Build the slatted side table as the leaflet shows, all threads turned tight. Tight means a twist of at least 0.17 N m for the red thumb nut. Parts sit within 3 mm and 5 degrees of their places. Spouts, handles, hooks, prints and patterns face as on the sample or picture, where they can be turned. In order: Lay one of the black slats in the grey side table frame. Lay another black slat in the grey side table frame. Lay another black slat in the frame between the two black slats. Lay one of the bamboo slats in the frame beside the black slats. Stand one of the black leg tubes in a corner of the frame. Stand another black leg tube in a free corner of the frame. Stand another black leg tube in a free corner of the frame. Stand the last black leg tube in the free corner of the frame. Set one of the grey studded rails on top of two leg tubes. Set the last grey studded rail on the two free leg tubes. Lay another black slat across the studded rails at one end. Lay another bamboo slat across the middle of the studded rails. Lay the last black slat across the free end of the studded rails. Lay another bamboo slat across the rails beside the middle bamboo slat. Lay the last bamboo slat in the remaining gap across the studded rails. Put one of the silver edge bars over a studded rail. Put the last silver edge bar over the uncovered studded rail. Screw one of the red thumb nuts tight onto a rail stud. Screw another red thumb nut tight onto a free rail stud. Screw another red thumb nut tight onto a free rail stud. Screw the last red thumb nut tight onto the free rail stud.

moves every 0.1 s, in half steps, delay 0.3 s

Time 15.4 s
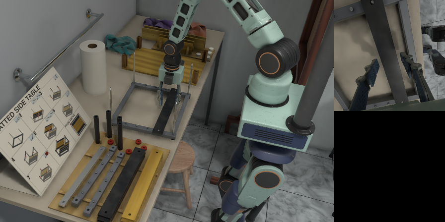C539 R521745572500600500596500473058e546593556

R467490413500502500500
R466490407e474488439
R466488407
R466490407
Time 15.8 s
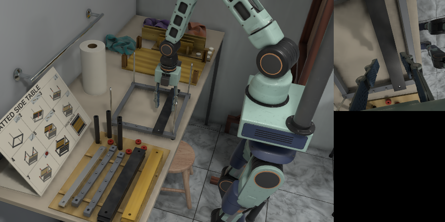C539 R516740559500600500596500473058e544588547

R465490405499502498500
R466490407
R466488407498502501500
R465488405
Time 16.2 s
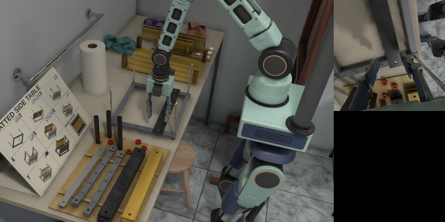C539 R508738538500600501596500472058e538585532

R465490405
R463490406
R465490405500502500500
R464490408e497504443
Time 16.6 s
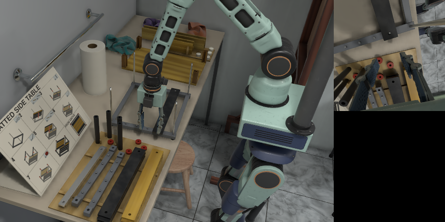C539 R500735518500600500596500471058e535584516

R466490407e497506447
R465488405e498508445
R463488406498502501500e499510446
R464490408e499514448
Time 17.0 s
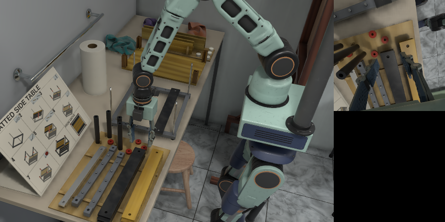C539 R492733497500600500595500470058e533585502

R470492419e499514455
R476496434501500502500e498514462
R483512455
R490528473
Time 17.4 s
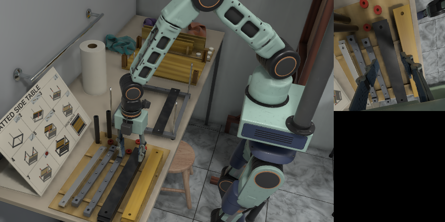C539 R485731476500600500595500469058e533587489

R494530489498502501500
R499522498
R501512502
hold
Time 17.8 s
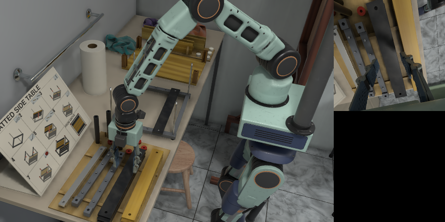C539 R481734467500600501595501469058e531592482

hold
hold
R500508500
R500518500
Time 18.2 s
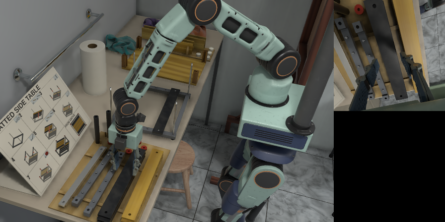C539 R481737467499600500595501468058e530594482

R500528500
R500534500500498500500
R498530501
R498520501500500500500
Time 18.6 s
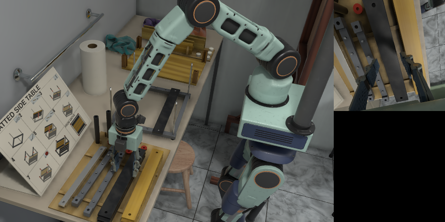C539 R481739467499600500595501468058e529595482

R500508500
hold
hold
hold
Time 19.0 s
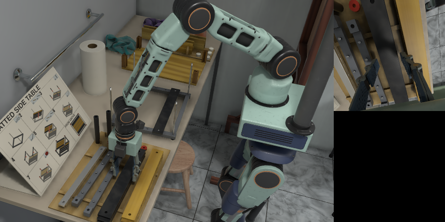C539 R481745467500600500595501469058e526600481

R500500500500500500481
hold
hold
hold
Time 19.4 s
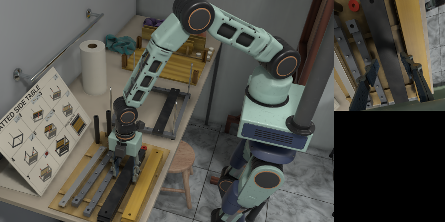C539 R481745467499600500595501469058e526600481

hold
hold
R500500500500500500493
R500500500500500500504
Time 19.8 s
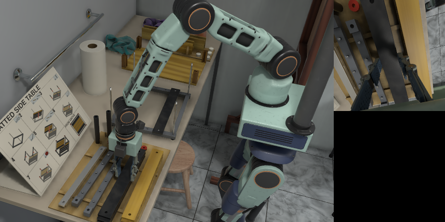C539 R481745467499600500595501469043e526600481

hold
hold
hold
hold
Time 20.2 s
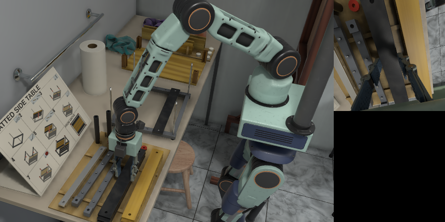C539 R481745467499600500595501469043e526600481

R500490500
R501478502
R500456504
R501436511
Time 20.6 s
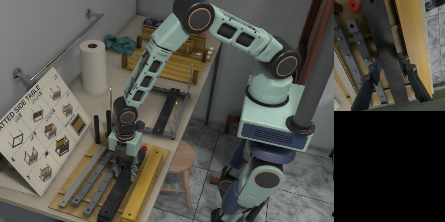C539 R481745467499600500595501469042e526600481

R503422528
R509422550
R510438574
R513460593499498498500e521464564
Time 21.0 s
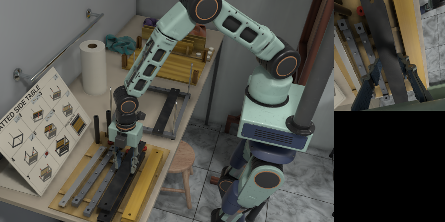C539 R482733469499600500595501469042e530593482

R514478602e513474566
R514486603502498499500e510482561
R514490602
R516492602
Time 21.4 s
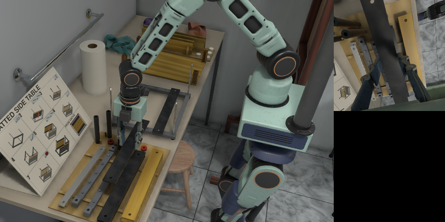C539 R484721487499600500595501469042e537582493

R514490603500498500500
R514490603
R514492603
R516492602
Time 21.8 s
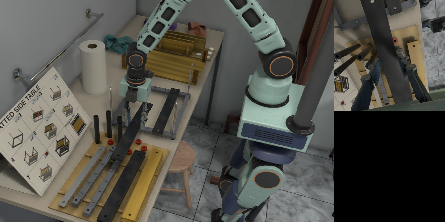C539 R488719510500600500596500470042e540578507

R516490602500498500500
R514490603
R513490604
R514492603
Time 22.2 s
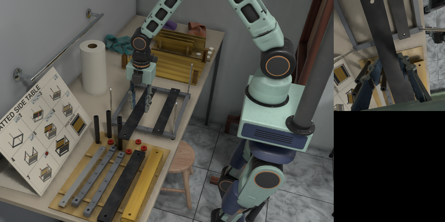C539 R491717532500600500596500471042e543577519

R514502603502498499500e512514557
R514514603
R511536592
R510556578
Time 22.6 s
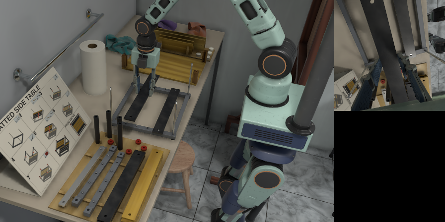C539 R495715556500600500596500472042e546577531

R509578559
R506590540501498502500
R501586520
R501570506
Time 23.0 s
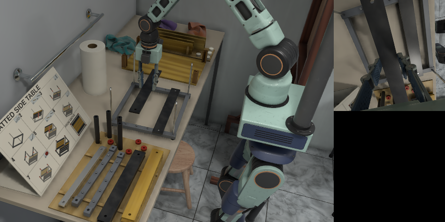C539 R498725575501600500596499473042e545585544

R500548500
R499530498
R500512500
hold
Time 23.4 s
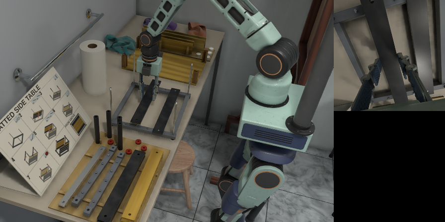C539 R499743579500600500597500474042e539598552

hold
hold
R500504500
R500510500
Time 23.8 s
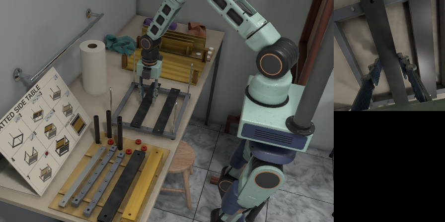C539 R499745579500600500597500474042e537601552

R500512500
R500508500
R499506498
R500506500
